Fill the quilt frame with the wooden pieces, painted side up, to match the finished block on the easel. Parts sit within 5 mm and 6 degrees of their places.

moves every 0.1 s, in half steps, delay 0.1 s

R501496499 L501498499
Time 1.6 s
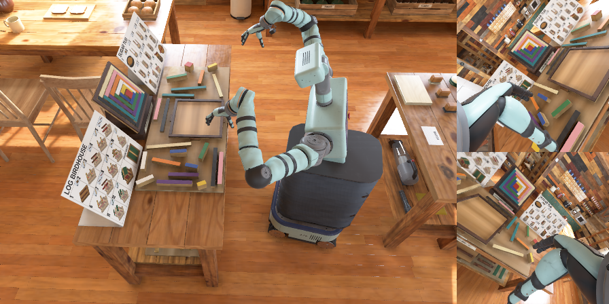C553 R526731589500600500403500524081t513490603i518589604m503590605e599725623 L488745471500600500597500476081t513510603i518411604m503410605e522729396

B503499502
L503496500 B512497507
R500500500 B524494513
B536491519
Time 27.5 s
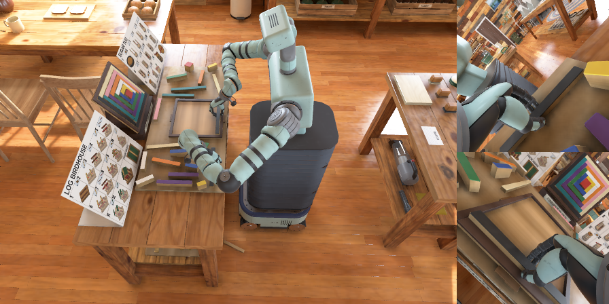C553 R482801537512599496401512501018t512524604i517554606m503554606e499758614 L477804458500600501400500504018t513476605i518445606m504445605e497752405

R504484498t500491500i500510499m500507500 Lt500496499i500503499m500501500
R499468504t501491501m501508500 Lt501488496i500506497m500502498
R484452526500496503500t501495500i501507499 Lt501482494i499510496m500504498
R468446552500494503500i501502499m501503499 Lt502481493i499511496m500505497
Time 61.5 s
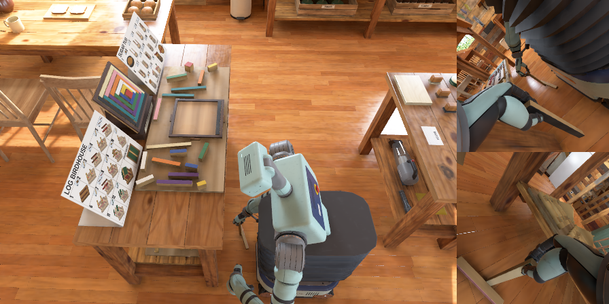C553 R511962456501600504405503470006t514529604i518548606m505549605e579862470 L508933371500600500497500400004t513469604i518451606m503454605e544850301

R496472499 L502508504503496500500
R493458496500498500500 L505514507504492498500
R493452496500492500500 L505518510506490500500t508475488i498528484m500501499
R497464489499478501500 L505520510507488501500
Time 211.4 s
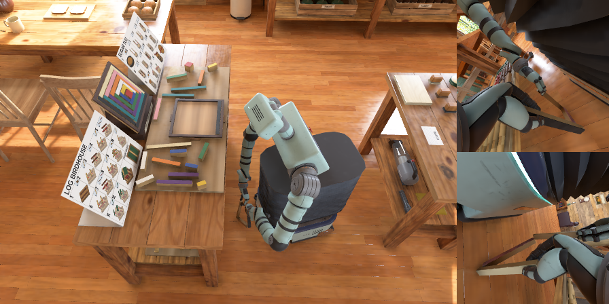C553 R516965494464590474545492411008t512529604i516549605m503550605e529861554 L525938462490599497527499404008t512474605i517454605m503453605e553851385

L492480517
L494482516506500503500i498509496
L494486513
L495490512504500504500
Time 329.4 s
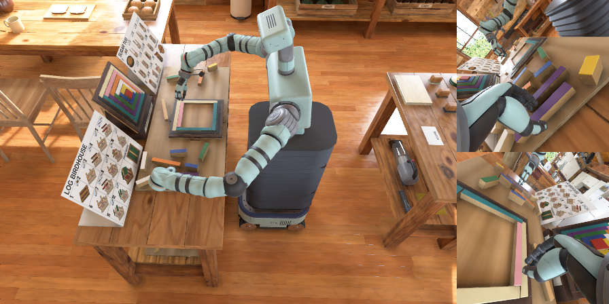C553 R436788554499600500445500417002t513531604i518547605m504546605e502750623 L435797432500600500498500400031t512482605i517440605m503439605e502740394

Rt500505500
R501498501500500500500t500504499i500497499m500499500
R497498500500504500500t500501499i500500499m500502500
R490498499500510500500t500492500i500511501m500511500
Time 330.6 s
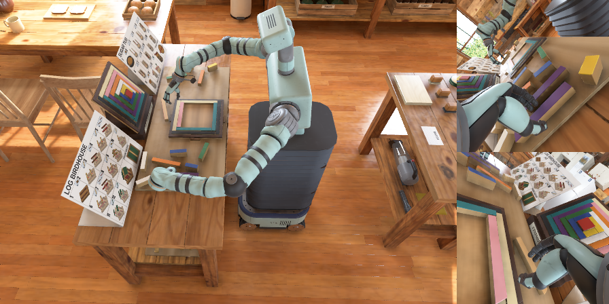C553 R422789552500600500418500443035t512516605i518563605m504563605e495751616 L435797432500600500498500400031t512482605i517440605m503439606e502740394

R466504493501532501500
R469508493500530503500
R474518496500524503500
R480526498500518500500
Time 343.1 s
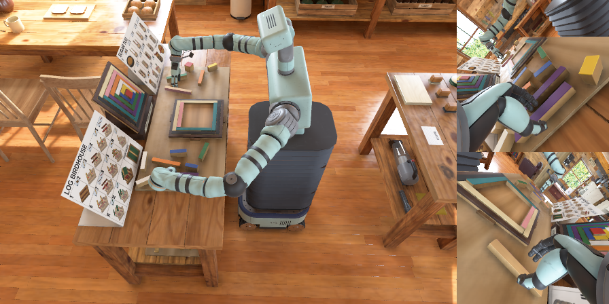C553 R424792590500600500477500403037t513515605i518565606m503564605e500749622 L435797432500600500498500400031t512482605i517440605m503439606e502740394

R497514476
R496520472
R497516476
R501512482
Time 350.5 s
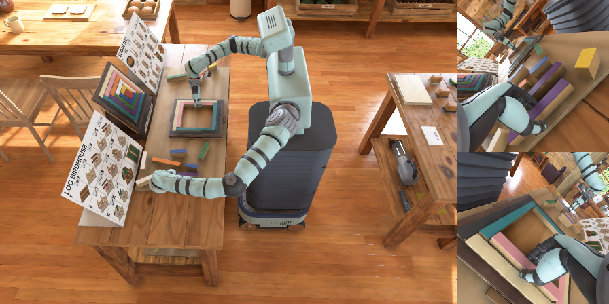C553 R455800556502599514496514401014t514524605i519550606m504551605e505754624 L435801432500600500497500400031t512482605i517439605m503439605e501742395

L503496503
hold
L501496501
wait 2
R502498504t501510497i499493498m500498499 L501498501t500494500i500505500m500506500
R502498507t499500500i500499500m500499500 L501500501
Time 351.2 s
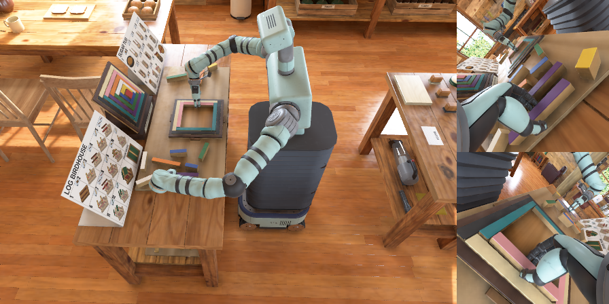C553 R455800556502599514496514401014t514524605i519550606m504551605e505754624 L435801432500600500497500400031t512482605i517439605m503439605e501742395

Rt500499500i500501500m500501500 Li500505500
Rt500498500i500501500m500502500 Lt500495500i500506500m500506500
R503496503t500498500i500502500m500502500 L503496500t500496500i500506500m500506500
R503492503t500497500i500503500m500503500 Lt500495500i500506500m500506500
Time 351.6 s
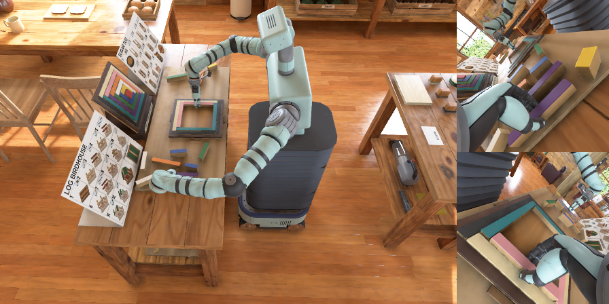C553 R455800557502599514496514401018t513522605i519552606m504553605e505754624 L435801432500600500497500400019t513476605i517445606m503445606e501743396

R501482501t500493500i500511499m500508500 Lt501495499i500503499m501501499
R502468504500502500500t500494500m500508500 Lt501488496i500506497m501502498
R502458518499516501500t500497500i499507499 Lt502481493i500510496m501504497
R502456540496532504500m500503500 Lm500506497
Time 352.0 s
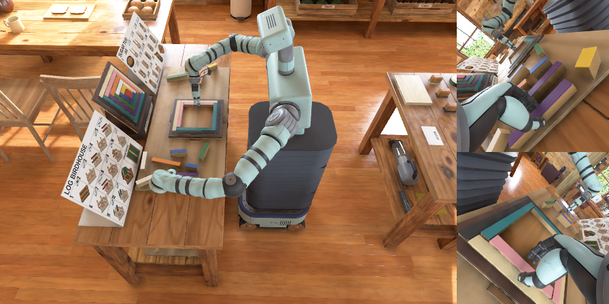C553 R455796557502599514495514401031t513516605i519560606m504559605e505752625 L435801432500600500497500400016t513476605i518447606m504447606e501743396

R502472564496550507500 L503494503t502482494i499512496m500507497
R502490581496564507500 L503488503
R503496586496570507500 L501478501
R501498585496570507500 L503464506500498500500
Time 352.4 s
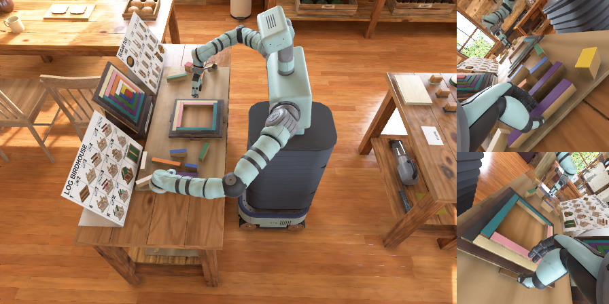C553 R455791570502599510459510409034t513516605i518562605m504562605e516745636 L435801432500600500497500400015t513474604i518447605m503447605e501742395

R501498585495570506500 L511438526500488500500
R501498585495570506500e562470527 L521422551500476500500
R503498586496570507500e553472519 L531446582500464500500
R503500586496570504500 L537480604500454500500
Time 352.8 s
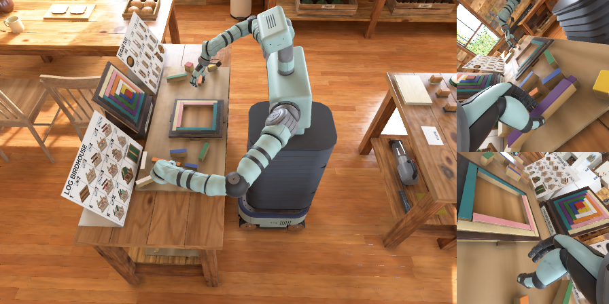C553 R455791589501600505418504444034t513516605i518562605m504562605e532737644 L437789438500600500506500400015t513474604i517447605m503447605e504736392

R501508585496570502500 L541496613501448499500
R500516584497570503500 L541498616503448500500
R500524568497556503500 L542498617501450501500
R502526545499538501500 L544498618500450500500
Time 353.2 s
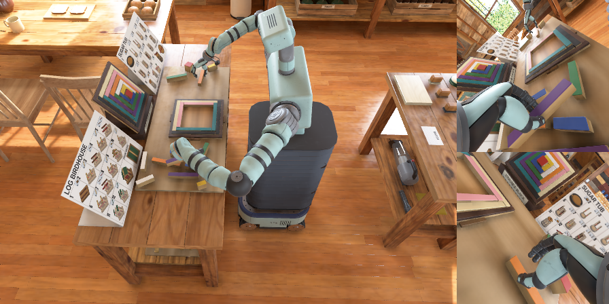C553 R455793607500600501400501494034t513516605i518562605m504562605e540732646 L445787462500600499543499410015t513474604i517447605m503447605e505732391

R503516524500520500500 L544498618503448500500
R502504507 L542496617503448500500
L541494616501448501500
L541494613501448501500
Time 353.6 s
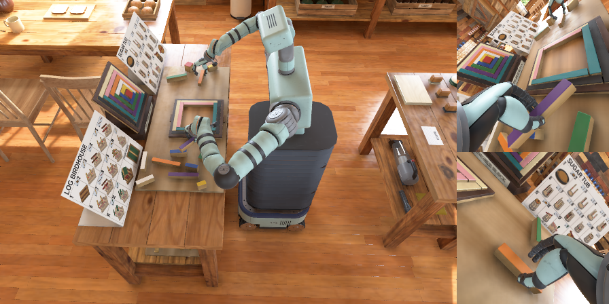C553 R455797614500600500401500512034t513516605i518562605m504562605e542734646 L455787488501600499574498433015t513474604i517447605m503447605e493736402

L542496614501448501500
L542498617501448501500
L541502616499448501500
L541510610499450501500
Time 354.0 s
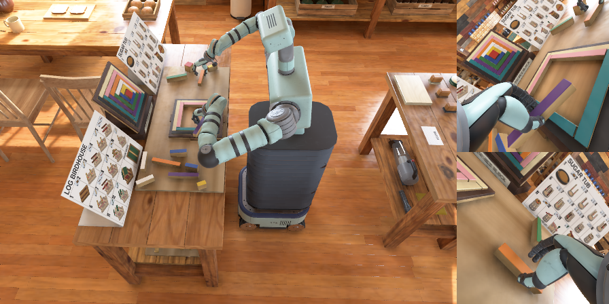C553 R455797614500600500401500512034t513516605i518562605m504562605e542734646 L463787513501600500594499467014t513474604i517447605m503447605e477742431

L535520586500460500500
L525524558500472500500
L515516528501486501500
hold
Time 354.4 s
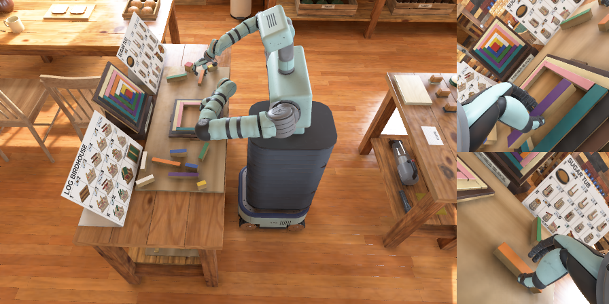C553 R455797614500600500401500512034t513516605i518562605m504562605e542734646 L470791533500600499600500497014t513474604i517447605m503447605e474741460

L503498497
L501496499
hold
hold
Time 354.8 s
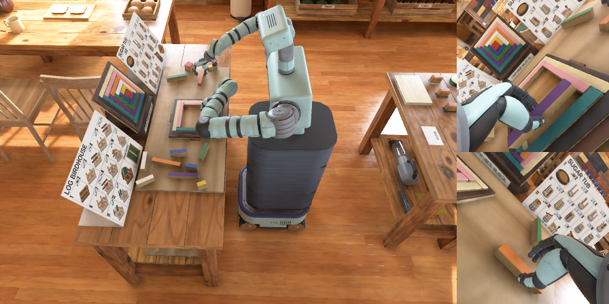C553 R455797614500600500401500512034t513516605i518562605m504562605e542734646 L471792534500600500600500498014t513474604i517447605m503447605e474742462

L501508499496502502500
L503518500493504502500
L502512504496504502500
L502502507
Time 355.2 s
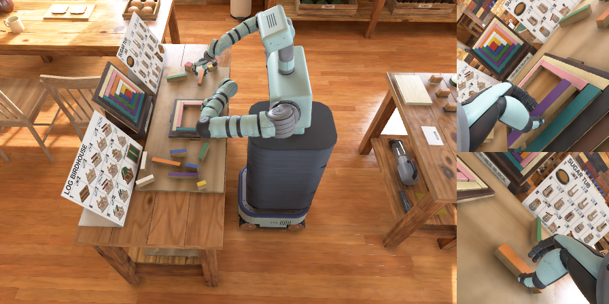C553 R455797614500600500401500512034t513516605i518562605m504562605e542734646 L471794535499600497600501497014t513474604i517447605m503447605e474743463

L504502501506500500500
L504506496510500498500
L504510496508500491500
L503512494502500486500t501483494m500506498
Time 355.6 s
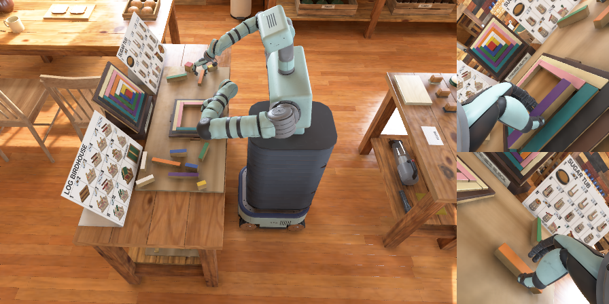C553 R455797614500600500401500512034t513516605i518562605m504562605e542734646 L471796535500600500600500496014t513474604i517447605m503447605e475745462

L501508496501500490500
hold
hold
L506500497t501487496i500509497m500505498
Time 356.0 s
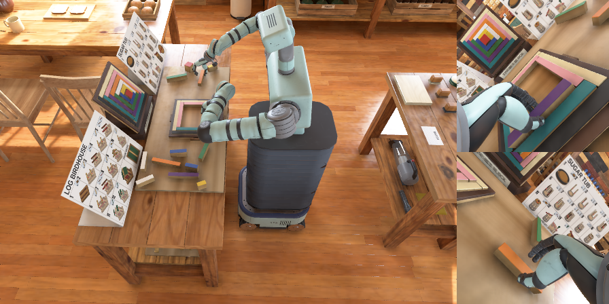C553 R455797614500600500401500512034t513516605i518562605m504562605e542734646 L471798535507600502600493496015t513474604i517447605m503447605e475747460

L508500497t500496499i500503499m500502499
Lt500501500i500499500m500499500
L506498500t500502500i500499500m500499500
Lt500503500i500499500m500498500
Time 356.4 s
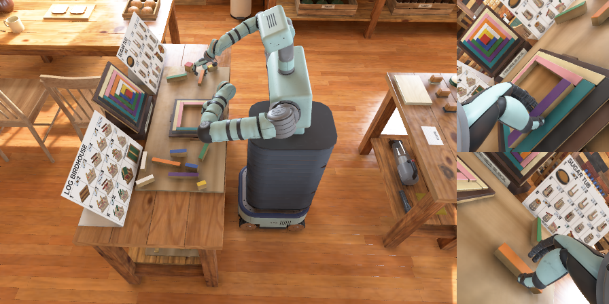C553 R455797614500600500401500512034t513516605i518562605m504562605e542734646 L472798535507600502600493496016t513474604i518446606m503445606e475747460

L504494498500500500500t500503500i500498500m500498500
L503482497t500507500i500495499m500495499
L500470494500502500500t500508500i500493499m500493499
L493464472500512500500i500494500
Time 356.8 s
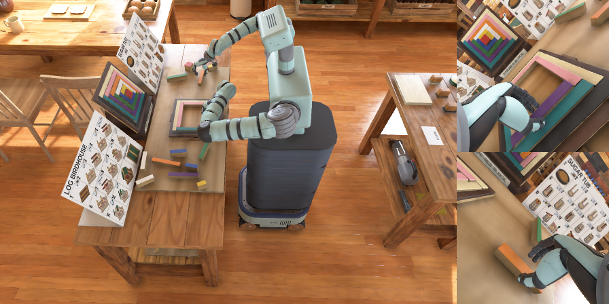C553 R455797614500600500401500512034t513516605i518562605m504562605e542734646 L472797535507600502600493496022t513478604i518443605m503443605e475746460

L483466444501526501500
L473478413503542503500
L467492391503552503500
L462498381502556504500
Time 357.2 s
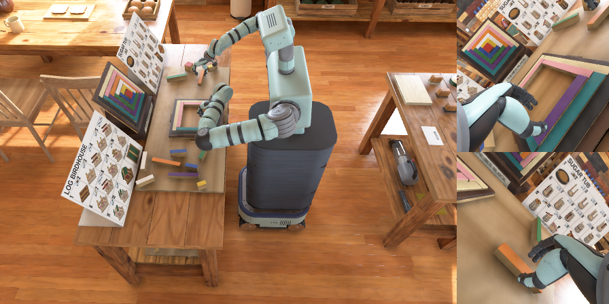C553 R455797614500600500401500512034t513516605i518562605m504562605e542734646 L468791524506600502597494477034t513484604i518437605m503437605e475744443

L462498381502558504500
L463498383500558503500
L463498383501558501500
L462498384501558501500
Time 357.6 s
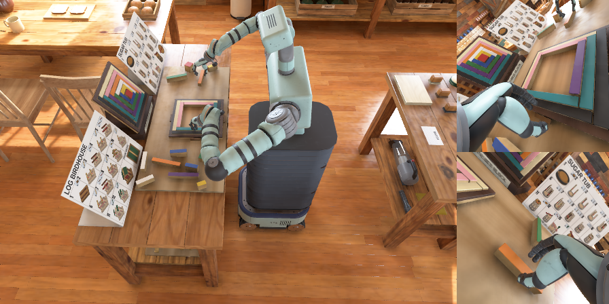C553 R455797614500600500401500512034t513516605i518562605m504562605e542734646 L459791498504600500578497437035t513484604i518437605m503437605e488742409

L461498383501558501500
L459500382501556501500
L459498382500556503500
L461496383500558503500
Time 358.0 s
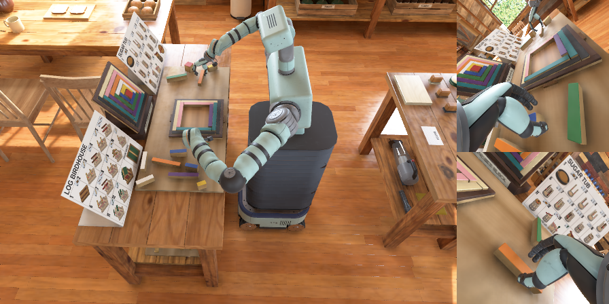C553 R455797614500600500401500512034t513516605i518562605m504562605e542734646 L450791472502600500544499410035t513484604i518437605m503437605e501733393

L464498391501556501500
L472506412501546501500
L482516440500534500500
L493524469497518500500
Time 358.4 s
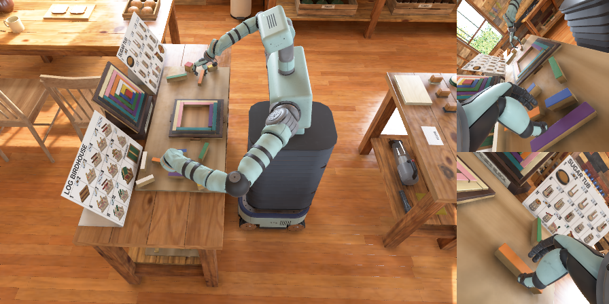C553 R455797614500600500401500512034t513516605i518562605m504562605e542734646 L442791449500600501506501400035t513484604i518437605m503437605e504735392

L500528492
L503518500
L503504503
hold
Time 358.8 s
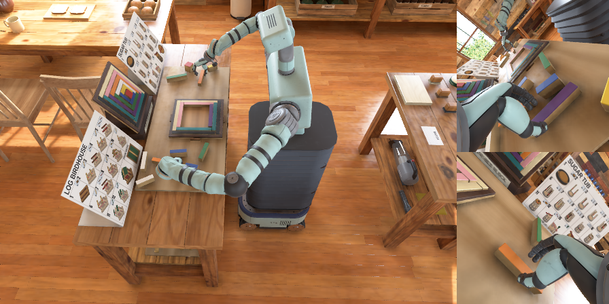C553 R455797614500600500401500512034t513516605i518562605m504562605e542734646 L440797444500600500498500400035t513484604i518437605m503437605e503738393

hold
L501514501500502500500t500498501i500503500m501502501
L500528500501502499500t500495501i500505500m501504501
L500520500t500495500i500505500
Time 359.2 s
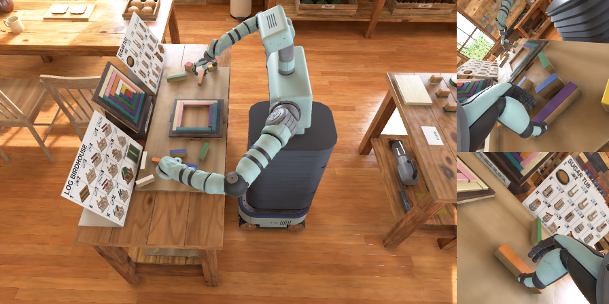C553 R455797614500600500401500512034t513516605i518562605m504562605e542734646 L440798445500600500497500400034t513484604i518437605m503437605e502739394

Lt500494500i500506500m500505500
Lt500494500i500506500m500506500
Lt500495500i500506500m500506500
Lt500495500i500506500m500506500
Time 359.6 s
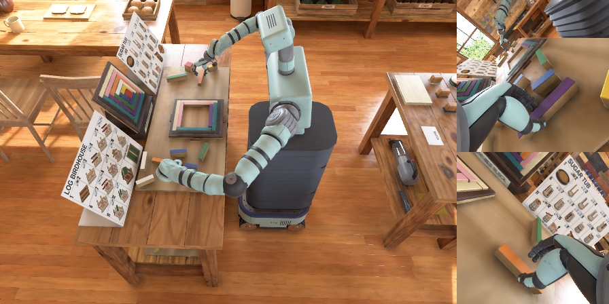C553 R455797614500600500401500512034t513516605i518562605m504562605e542734646 L440801445500600500497500400022t513478605i518444606m504443606e502741394

Lt500499500i500501500m500506500
L501498499t500497499i500503499m500501499
Lt501490497i500506498m500502498
L503496500t501483495i500510497m500504498
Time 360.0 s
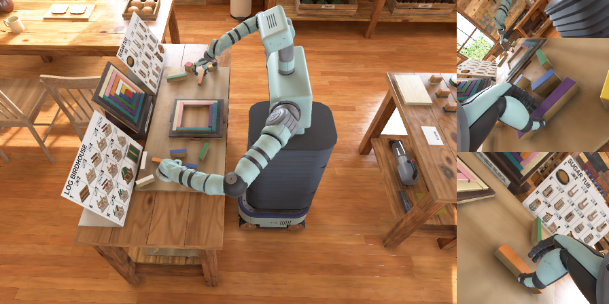C553 R455797614500600500401500512034t513516605i518562605m504562605e542734646 L440801445500600500497500400017t513477605i518447606m504447606e502741394

L503492500t502480494i499512496m500506498
L501480499
L501464501i499513495m500507497
L503438508
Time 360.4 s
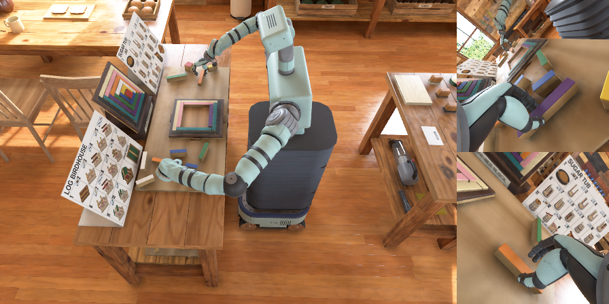C553 R455797614500600500401500512034t513516605i518562605m504562605e542734646 L440799445500600500497500400015t513474605i517448606m504447606e502740394

L504422520
L507446555
L509480592
L511494613
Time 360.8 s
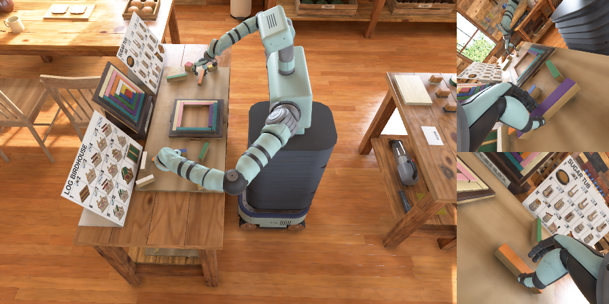C553 R455796614500600500401500512034t513516605i518562605m504562605e542734646 L441787451500600500497500400014t513475605i518448605m503447605e501734394

L511496618e457508542
L511498621e451504550
L513498620
L514496621501498501500
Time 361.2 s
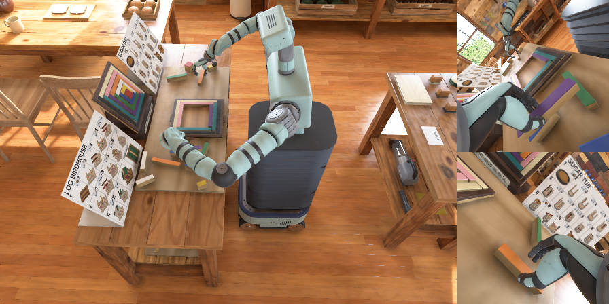C553 R455797614500600500401500512034t513516605i518562605m504562605e542734646 L443787477501600500497500400014t513475605i518448605m503447605e491736403

L514496621
L511496621
L511498616
L510512593
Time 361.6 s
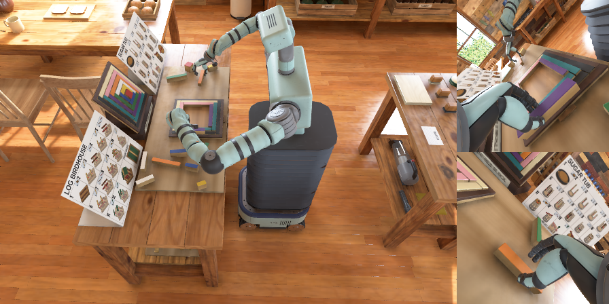C553 R455797614500600500401500512034t513516605i518562605m504562605e542734646 L446787504501600500498500400014t513475605i518448605m503447605e481737419

L507520563
L504514531
hold
hold
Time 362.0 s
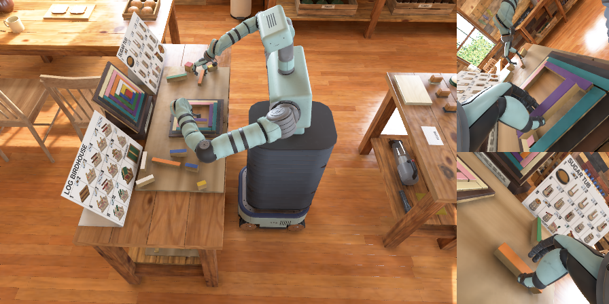C553 R455797614500600500401500512034t513516605i518562605m504562605e542734646 L447790519500600500498500400014t513475605i518448605m503447605e477740431

hold
hold
hold
hold
L501498496
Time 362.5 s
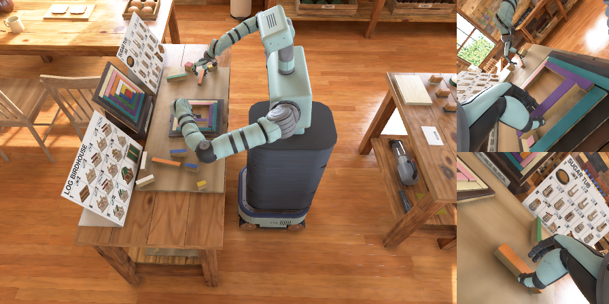C553 R455797614500600500401500512034t513516605i518562605m504562605e542734646 L447790519500600500498500400014t513475605i518448605m503447605e477740431

hold
hold
hold
L504510498499500501500
L506524500497498503500
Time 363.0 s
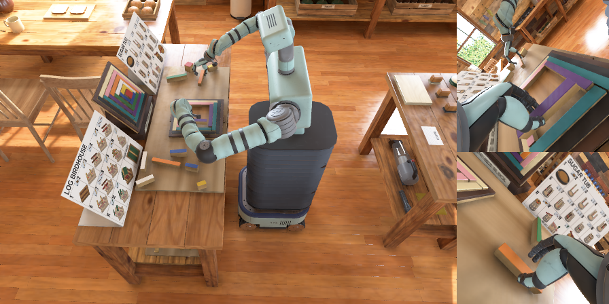C553 R455797614500600500401500512034t513516605i518562605m504562605e542734646 L447790519500600500498500400014t513475605i518448605m503447605e477740431

L508518500
L510504498500500500500
L507502495501500496500
L501504496500500492500
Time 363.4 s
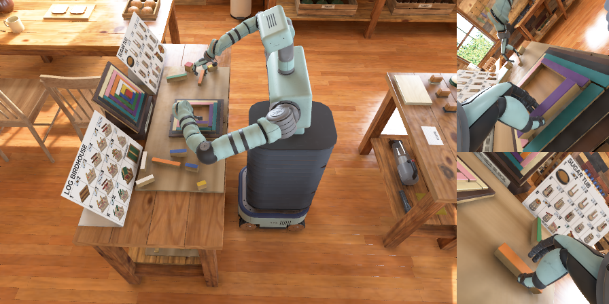C553 R455797614500600500401500512034t513516605i518562605m504562605e542734646 L448794519499600499499499400014t513475605i518448605m503447605e477742431

L498504496
L498504496499500499500
L500510497492500500500
L501514501486500501500
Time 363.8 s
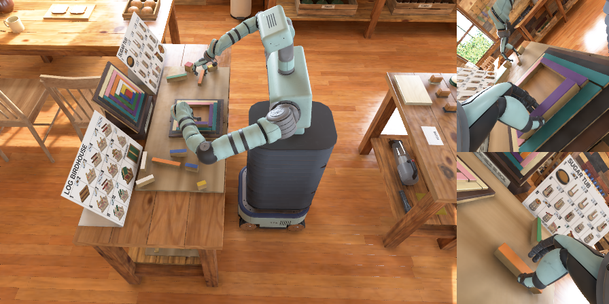C553 R455797614500600500401500512034t513516605i518562605m504562605e542734646 L448796518503600498499498400014t513475605i518448605m503447605e477743431

L501508501489500501500
hold
hold
hold
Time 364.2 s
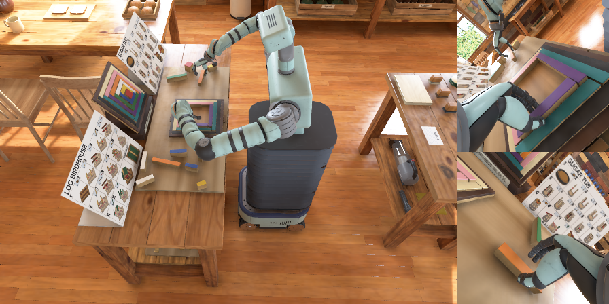C553 R455797614500600500401500512034t513516605i518562605m504562605e542734646 L448798519503600491499491400014t513475605i518448605m503447605e476742435

L501498496t501490497i500506498m500503499
L503498494t500501500i500501500m500501500
Li500499500m500499500
Lt500502500i500499500m500498500
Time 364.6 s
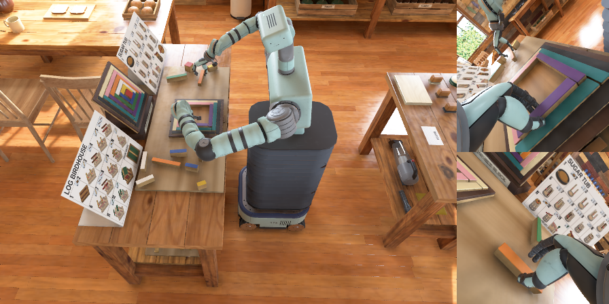C553 R455797614500600500401500512034t513516605i518562605m504562605e542734646 L448798518503600491499491400017t513476605i518447606m503447605e476742434

L501496496t500502500i500498500m500498500
L501494496t500503500i500498500m500497500
L501480499t500508500i500492500m500492500
L501468496
